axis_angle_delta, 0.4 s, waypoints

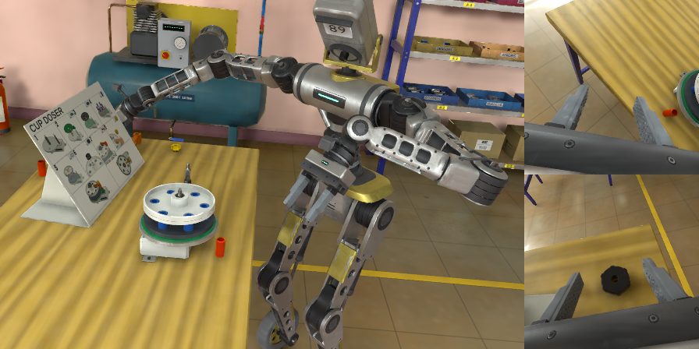R 432 -762 72, 58 -53 -61, -67 -74 0, 79. L 479 260 241, 67 -6 -74, -8 -100 0, 60. Base. Camera 1194 853 761, -63 -64 -44, -74 67 9

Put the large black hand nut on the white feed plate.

right position: 0.6 -0.5 -2.3; rotation: 0.00 -0.02 1.00 1.9; gripper: 6.5
base: 0.0 0.0 0.0
